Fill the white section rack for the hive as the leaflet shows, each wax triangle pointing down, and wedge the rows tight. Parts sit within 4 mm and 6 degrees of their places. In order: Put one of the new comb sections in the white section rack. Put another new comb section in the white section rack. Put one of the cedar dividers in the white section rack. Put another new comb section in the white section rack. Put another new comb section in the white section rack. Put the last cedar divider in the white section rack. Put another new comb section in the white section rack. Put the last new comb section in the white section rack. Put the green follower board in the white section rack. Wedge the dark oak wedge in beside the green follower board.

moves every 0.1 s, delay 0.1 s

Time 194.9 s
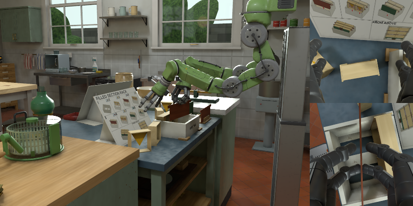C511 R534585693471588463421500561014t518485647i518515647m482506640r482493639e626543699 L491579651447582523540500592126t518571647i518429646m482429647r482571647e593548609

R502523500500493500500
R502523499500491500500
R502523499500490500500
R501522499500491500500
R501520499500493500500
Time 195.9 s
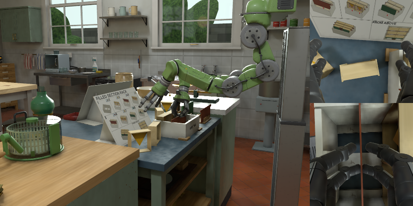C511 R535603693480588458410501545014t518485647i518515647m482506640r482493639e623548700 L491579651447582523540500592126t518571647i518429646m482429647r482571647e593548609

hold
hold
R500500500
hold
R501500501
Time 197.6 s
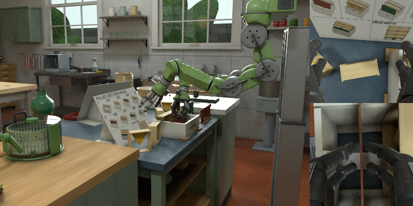C511 R535604693480588458411501545014t518485647i518515647m482516646r482484646e622548700 L491579651447582523540500592126t518571647i518429646m482429647r482571647e593548609

hold
hold
hold
R502492500t500498500i500503500m500503500r500497500e500493500 Le500494500
R502484499501500501500t500492500i500508500m500508500r500491500
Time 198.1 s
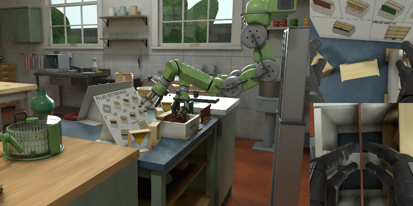C511 R535603693480588458411501545015t518485647i518515647m482515647r482485647e623547700 L491579651447582523540500592126t518571647i518429646m482429647r482571647e593548609

R503481498503500507500t500487500i500513500m500514500r500486500
R505485498506500512500t500484500i500516500m500517500r500484500
R505490498508500516500r500488500
R503497499508500518500m500507500
R500504500508500518500
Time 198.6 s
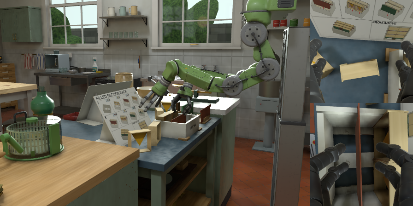C511 R536596693461586467413478544050t518467647i518533647m482533647r482467647e635549697 L491579651447582523540500592126t518571647i518429646m482429647r482571647e594547608

R497506502509500518500
R495507503509500518500
R494507504509500519500
R493505503509500519500
R493503504509500518500
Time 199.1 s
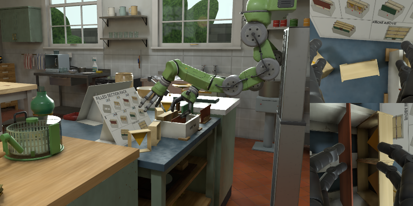C511 R532599695436574479425445537052t518466647i518534647m482534647r482466647e648554694 L491579651447582523540500592126t518571647i518429646m482429647r482571647e593547609

R488504506505500511500
R482505509502501505500
R478505511
R480505511
R484502508
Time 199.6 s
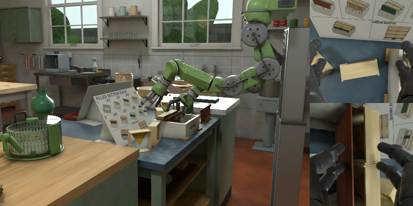C511 R522602699428568483431436535052t518466647i518534647m482534647r482466647e643557695 L491579651447582523540500592126t518571647i518429646m482429647r482571647e593547609

R490500505500500500500
hold
hold
Rr500503500
hold
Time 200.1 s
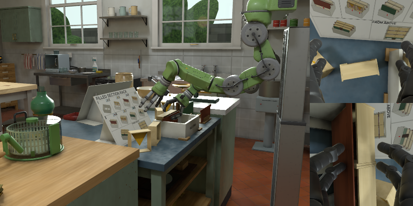C511 R520602701428568483431436535052t518466647i518534647m482534647r482464647e640557695 L491579651447582523540500592126t518571647i518429646m482429647r482571647e593547609

Rr500503500
R500499500
R501493500t500494500i500506500m500506500r500498500 L503503498500498499500
R503483499t500489500i500511500m500511500r500491500 L507508496500494498500
R504472500499501500500t500485500i500516500m500516500r500484499 L512517494499491498500
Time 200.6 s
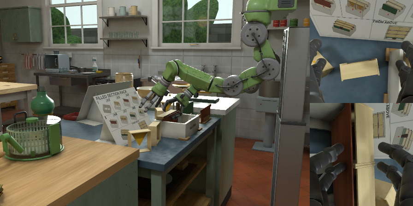C511 R520599701428568483431436535062t518461647i518538647m482539647r482461647e641556695 L492581650448583521537499593126t518571647i518429646m482429647r482571647e594547608

R505463503497504498500t500483500i500518500m500518500r500481499 L516524492499489497500
R502465510494508497500t500483500i500518500m500518500r500482500 L515528492499489497500
R497478518492512496500t500485500i500518500m500518500r500483500 L509527494499493498500
R494492523490514495500t500485500i500516499m500516499r500485500 L504521497
R491498526489515494500 L501510500500499500500
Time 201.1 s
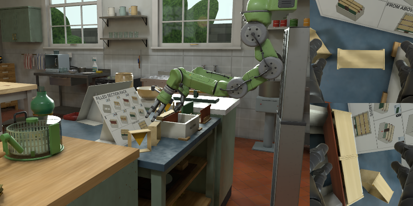C511 R520586707430570486435445552116t518434647i518566647m482567647r482433647e638552696 L497594647449585512523500597126t518571647i518429646m482429647r482571647e599550607

R491500526489515494500
R492500525490515494500m500501500
R493499525490515495500
R493500525490515495500
R492501525490515495500 L501499499
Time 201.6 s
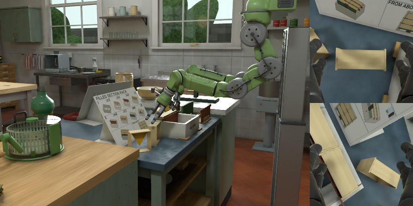C511 R515587721434575490447463577126t518429647i518571647m482571646r482429647e628550700 L497594647448585512523500597126t518571647i518429646m482429647r482571647e599550607

R491500525490515494500
R491500525490515494500
R492500525490515495500
R492500525490515495500
R492500525490515495500
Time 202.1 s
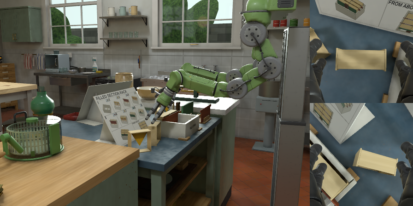C511 R511588732439579492465482592126t518429647i518571647m482571647r482429647e620546705 L497594647449585512523500597126t518571647i518429646m482429647r482571647e599550607

R492501525490515494500
R493505523491514495500
R495509518493511496500
R498516510496507498500
R499515504
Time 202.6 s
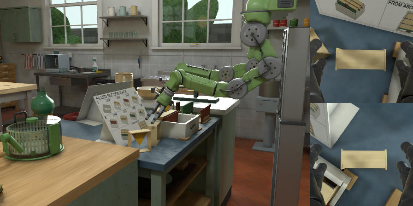C511 R507592744444583493487500599126t518429647i518571647m482571647r482429647e610542712 L497594647449585512523500597126t518571647i518429646m482429647r482571647e599550607

R501509501500501500500
hold
hold
hold
L501509499
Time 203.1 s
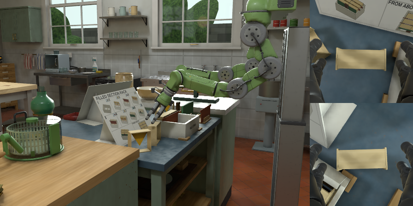C511 R507594745444583493488500599126t518429647i518571647m482571647r482429647e610543712 L497594647448585512523500597126t518571647i518429646m482429647r482571647e599550607

L502518499
L502521499
L501517500
R501499499 L501509500
hold
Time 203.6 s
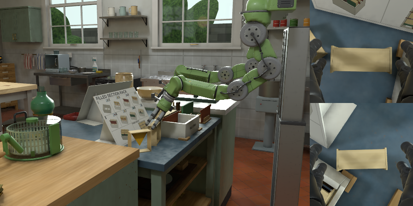C511 R507594745444583493488500599126t518429647i518571647m482571647r482429647e610543712 L497603647449585512523500597126t518571647i518429646m482429647r482571647e600552607

L501500499
hold
Lm500504500r500497499
Lm500513503r500489502
Lm500521504r500479504
Lm500521504r500479504
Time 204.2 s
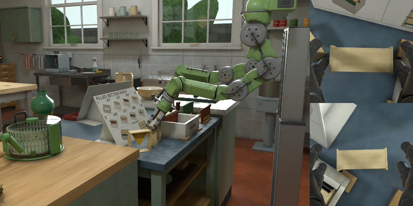C511 R507594745444583493488500599126t518429647i518571647m482571647r482429647e610543712 L497603647448585512523500597126t518571647i518429646m482440649r482561649e600552607

Lm500521502r500479502
Lm500521502r500479502
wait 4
L501489499
L501478499
L501465500
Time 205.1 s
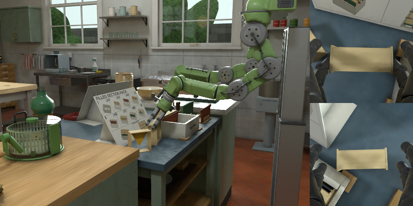C511 R507594745445583493488500599126t518429647i518571647m482571647r482429647e610543712 L497600647448585512523500597126t518571647i518429646m482441649r482560649e600552607

L502457501
L505451506500501500500
L509451512500502500500
L516457522500504500500
L522467531499505499500
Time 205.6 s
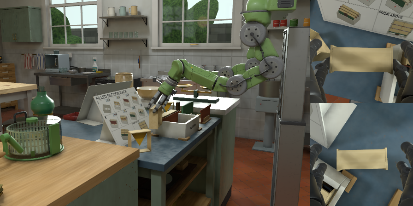C511 R507594745445583493488500599126t518429647i518571647m482571647r482429647e610543712 L501576652448584514526500597126t518571647i518429646m482441649r482560649e599545608

L526477538499506499500
L529484542500507500500
L530488543501507500500
L531489542501507499500
L531489542500507499500
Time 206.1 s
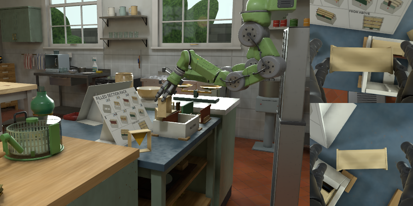C511 R507594745445583493488500599126t518429647i518571647m482571647r482429647e610543712 L515568673450585519536500593126t518571647i518429646m482441649r482560649e600541612

Re499499500 L529493541500507499500e498499513
L522507532501506500500
L515523520
L508528509500502500500
L503523502
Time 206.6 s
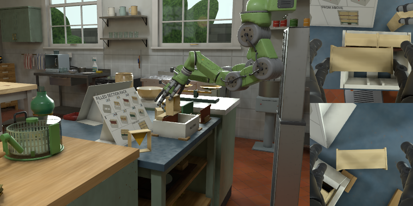C511 R507594745444583493488500599126t518429647i518571647m482571647r482429647e610543712 L525572687452585522543500590126t518571647i518429646m482441649r482560649e600542616

L501513498
hold
L501500499501500500500
hold
hold
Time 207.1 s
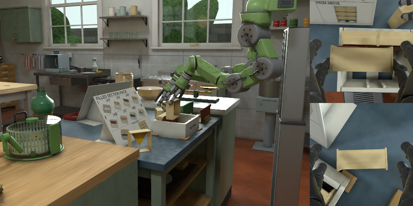C511 R507594745444583493488500599126t518429647i518571647m482571647r482429647e610543712 L525577688452585523544500590126t518571647i518429646m482441649r482560649e601545615

R501508499 L500508499
R502516499500499500500 L499516499
R502520499 L499523499
R501516500 L498524500500500501500
R501510500 L498526499
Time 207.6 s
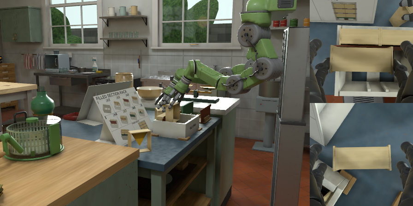C511 R507601745445583493487500599126t518429647i518571647m482571647r482429647e610544713 L524584688453585523544500590126t518571647i518429646m482441649r482560649e601546614

R501503499 L498526498
L498526497501500501500
L498525497
L499521498
L500515499
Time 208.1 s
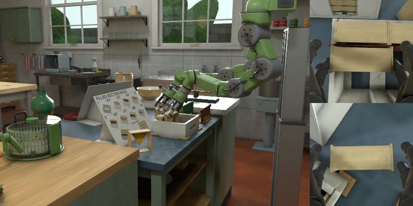C511 R507603745445583493487500599126t518429647i518571647m482571647r482429647e610545713 L522598687451584523544500590126t518571647i518429646m482441649r482560649e602550613

L500508499
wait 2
Lm500495500r500505500
Lm500502502r500498502
Lm500506503r500494503
Lm500502502r500492504
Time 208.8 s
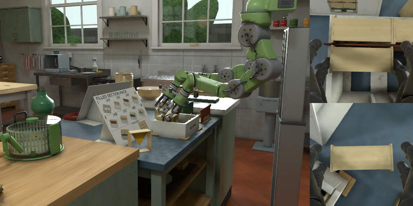C511 R507603745445583493487500599126t518429647i518571647m482571647r482429647e610545713 L522601687451584524544500590126t518571647i518429646m482440650r482562650e602551613

Lm500500502
L501500499m500497501r500495503
Lm500493499r500503500
Lm500486495r500511497
Lm500482492r500520492
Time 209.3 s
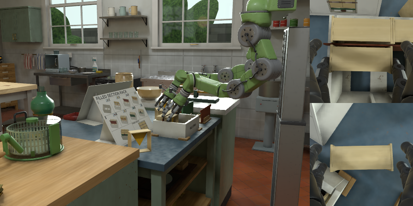C511 R507603745445583493487500599126t518429647i518571647m482571647r482429647e610545713 L522601687451584524544500590126t518571647i518429646m482434651r482564652e602551613

Lm500493497r500518492
Lm500501500r500507496
Lm500504501
Rm500495500r500504500 Lm500502500r500496501
Rm500487503r500513503 Lm500501499r500495501
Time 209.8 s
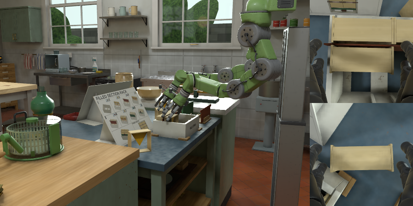C511 R507603745445583493487500599126t518429647i518571647m482571647r482429647e610545713 L522601687451584524544500590126t518571647i518429646m482426647r482579645e602551613

Rm500479504r500521504 Lr500496501
Rm500479503r500521503
Rm500479502r500521502 Lm500499500
Rm500479502r500521502
hold
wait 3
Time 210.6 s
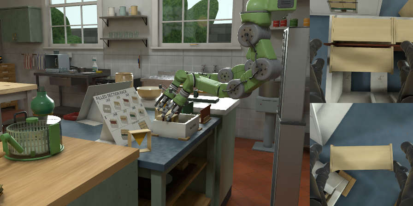C511 R507603745445583493487500599126t518429647i518571647m482559649r482440649e610545713 L522601687451584524544500590126t518571647i518429646m482426647r482575646e602551613

R501489499 L503489498m500503500r500496500
R501477499 L503479495500501500500
R500463499 L498473485500504500500r500498500
R502456498500501500500 L490477472500507500500
R504450493500503500500 L481485460500510500500
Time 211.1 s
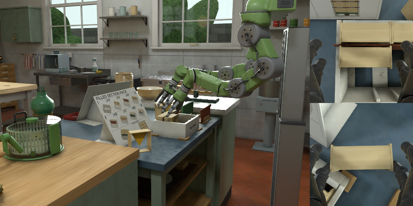C511 R507590745444583493488500599126t518429647i518571647m482559649r482440649e610541712 L521592682453584526548500587126t518571647i518429646m482429647r482571646e604550610

R508450487500506500500 L475493453500511500500
R514457478500511500500 L472497451500512500500
R520467470500515499500e522498479 L471498451500513500500
R524478464500517499500e525504477 L471498451500513500500e494500498
R526485463500518499500 L471498452500512501500
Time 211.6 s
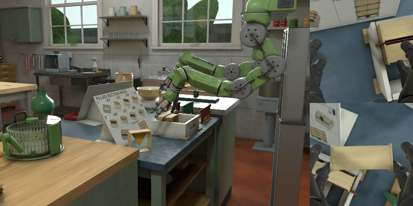C511 R515571733444583505508500600126t518429647i518571646m482559649r482440649e620539704 L507590658460584537566499575126t518571647i518429646m482429647r482571646e602550605

R530489462499519500500 L471497452499513500500
R534490463499518500500 L471497452499513500500
R539491465500517499500 L472497452500513500500
R541495469500515499500 L472498452500512501500
R534509476500511500500 L471497451499512501500
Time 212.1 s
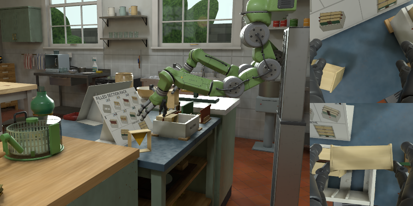C511 R532566716448583521538500592126t518429647i518571646m482559649r482440649e638538695 L492589633469584545582499557126t518571647i518429646m482429647r482571646e588547602

R524524485499507499500 L472498452499512500500
R512530493 L473501456499512500500
R504526498500501499500 L476506462500510500500
R501515500 L484512474500506500500
R502505500 L493515486499503501500
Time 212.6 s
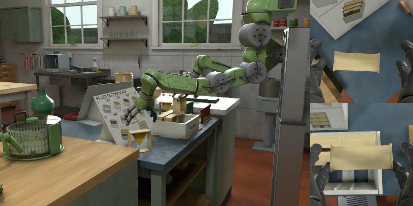C511 R538577712450583524544500590126t518429647i518571646m482559649r482440649e645541695 L480590614478584550591499541126t518571647i518429646m482429647r482571646e571542595

L500511495
hold
hold
L501499502500500500500
hold
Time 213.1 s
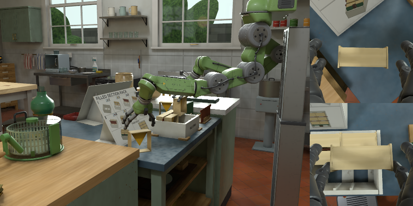C511 R539577712450583524544500590126t518429647i518571646m482559649r482440649e645541695 L479594611478584550592500540126t518571647i518429646m482429647r482571646e568542593

hold
L501500500
L502499500
hold
R503499500 L503498501
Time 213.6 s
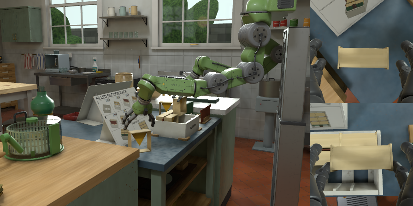C511 R538577712450583524544500590126t518429647i518571646m482559649r482440649e645541695 L479594612478584550592500540126t518571647i518429646m482429647r482571646e569542593

hold
hold
R501499501
hold
R500499499500500501500
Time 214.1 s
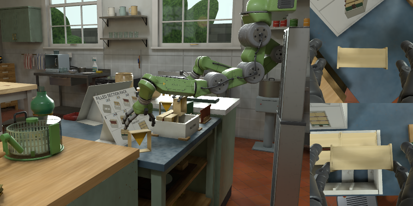C511 R539577712450583524544500590126t518429647i518571646m482559649r482440649e646541695 L479594612478584550592500540126t518571647i518429646m482429647r482571646e569542593

R499500496501500502500 L501499500
R499501495501500502500e500507500 Le499499500
R499502496501500502500e499510500 Le499498500
R499506498
R500509500
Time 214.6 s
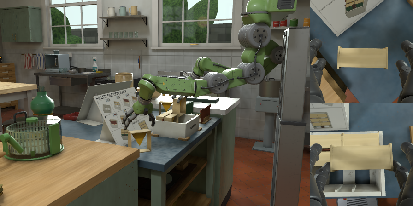C511 R538578710448581525544500590126t518429647i518571646m482559649r482440649e646543695 L479594612478584550592500540126t518571647i518429646m482429647r482571646e569542593

R502514500500500501500
R504517500501500503500
R506519498503500506500
R507519497504500508500
R508519497504500509500
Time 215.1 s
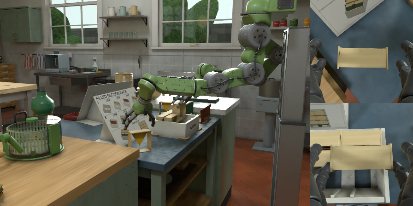C511 R539587710443577528544500590126t518429647i518571646m482559649r482440649e652547695 L479594612478584550592500540126t518571647i518429646m482429647r482571646e569541593

R509519497504500509500
R508520497504500508500
R506521498503500506500
R503519499
R501516500
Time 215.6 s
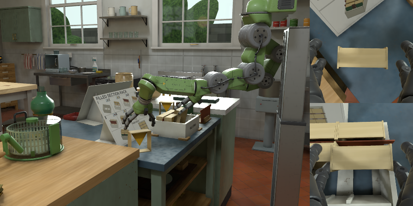C511 R541597708434568532544500590126t518429647i518571646m482559649r482440649e659551697 L479594612478584550592500540126t518571647i518429646m482429647r482571646e569541593

R501510500500500501500
hold
R501500500
hold
hold
hold
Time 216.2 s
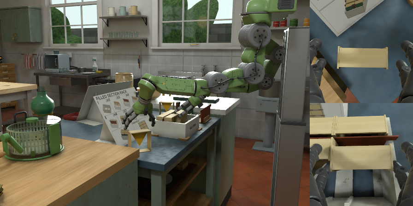C511 R541600708434568532544500590126t518429647i518571646m482559649r482440649e659552697 L479594612478584550592500540126t518571647i518429646m482429647r482571646e569541593

hold
hold
R500500501
hold
R501500500
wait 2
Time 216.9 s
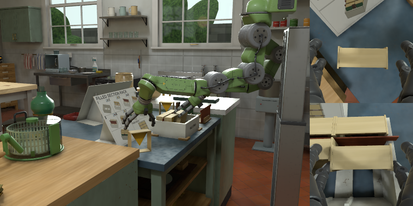C511 R541600708434568532544500590126t518429647i518571646m482559649r482440649e659552697 L479594612478584550592500540126t518571647i518429646m482429647r482571646e569541593

Rm500500502r500500502
Rm500496503r500504503
Rm500493504r500507504
Rm500494503r500505503
Rm500498502r500502502
Rm500504500r500495500
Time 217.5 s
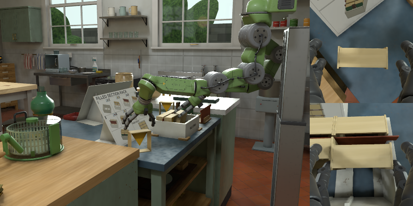C511 R541600708434568532544500590126t518429647i518571646m482561652r482439652e659552697 L479594612478584550592500540126t518571647i518429646m482429647r482571646e569541593

hold
Rm500512495r500488495
Rr500491496
Rr500493496
Rm500503498
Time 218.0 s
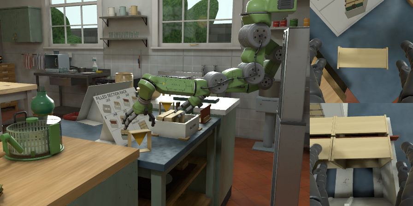C511 R541600708434568532544500590126t518429647i518571646m482573647r482427648e659552697 L479594612478584550592500540126t518571647i518429646m482429647r482571646e569541593

Rr500499499
R501498500t500503499i500497500m500498499r500502499e499495500 Le500494500
R503489500t500509500i500491500m500492500r500508500e502494500
R502478500500499500500t500511500i500488500m500488500r500511500e502499500 Le499496500
R492476508500496499500t500509500i500488500m500488500r500511500
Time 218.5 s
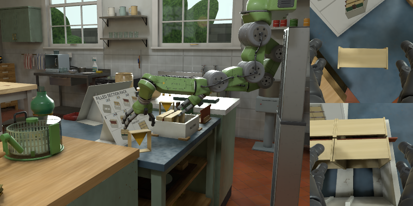C511 R541596708434568532544500590109t518437647i518562647m482565647r482434647e660550697 L479594612478584550592500540126t518571647i518429646m482429647r482571646e569540593

R476478519501493498500t500506500i500488500m500489500r500510500
R462486528501491497500t500504500i500488500m500489500r500510500
R455493533501490496500t500504500i500488500m500489500r500510500
R455497537502487496500t500506500i500488500m500489500r500510500
R460498539502485495500t500507500i500488500m500489500r500510500
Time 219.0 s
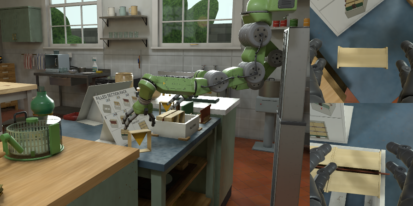C511 R523590722433571522528496596082t518446647i518544647m482548647r482450647e641551695 L479594612478584550592500540126t518571647i518429646m482429647r482571646e569540593

R473497540502483495500t500508500i500489500m500489500r500511500
R487495538502482494500t500509500i500495500m500488500r500511500
R503495535502481494500t500509500i500496500m500495500r500511500
R513494532502481494500t500509500m500495500r500505500
R522496529502481494500t500510500r500504500
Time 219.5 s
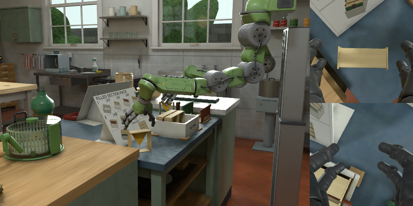C511 R517589740437577504496492600058t518460647i518534647m482536647r482465647e626549703 L479594612478584550592500540126t518571647i518429646m482429647r482571646e569540593

R527496527502481494500t500508499i500486497m500484497r500514497
R532496525502480494500t500501500i500499500m500499500r500502500
R536496524502480493500t500501500r500499500
R539496522502481493500
R541496520502481493500
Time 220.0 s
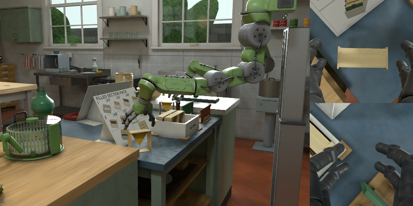C511 R534587752447584487461490592049t518467647i518532647m482532647r482468647e625545710 L479594612478584550592500540126t518571647i518429646m482429647r482571646e569540593

R544496518502481493500
R545496516502481493500i500501500r500499500e501495513 Le499499500
R547497515502481492500
R548497514503480492500
R550497512502480492500
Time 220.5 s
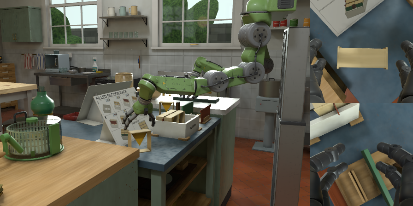C511 R557585760463590475432492573050t518467647i518533647m482533647r482467647e627541716 L479594612478584550592500540126t518571647i518429646m482429647r482571646e569540593

R552497509502481493500
R551497508502482493500
R548498506502484493500
R540498504501486494500
R531499502501490495500
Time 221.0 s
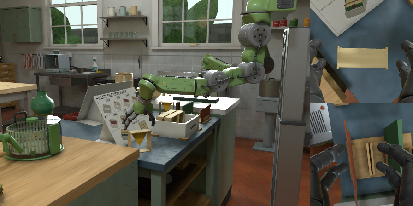C511 R581584764480593470413497549050t518467647i518533647m482533647r482467647e631536716 L479594612478584550592500540126t518571647i518429646m482429647r482571646e569540593

R518499501501494496500
hold
hold
hold
hold
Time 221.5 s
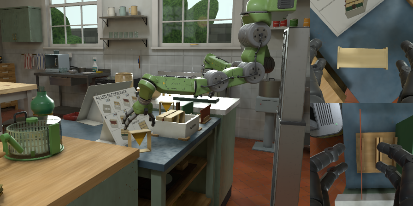C511 R586584765485594470410500544050t518467647i518533647m482533647r482467647e631535716 L479594612478584550592500540126t518571647i518429646m482429647r482571646e569540593

hold
hold
hold
R501500499
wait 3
R502508499
R502517500
R502528500
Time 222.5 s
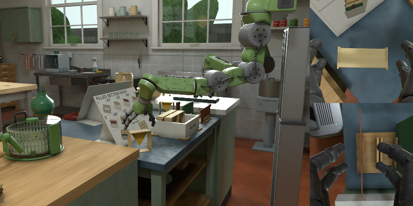C511 R586586764485594470410500544050t518467647i518533647m482533647r482467647e631537716 L479594612478584550592500540126t518571647i518429646m482429647r482571646e569540593

R501533500500500501500
R501533500
R501529500
R501523500500501500500
R501517499
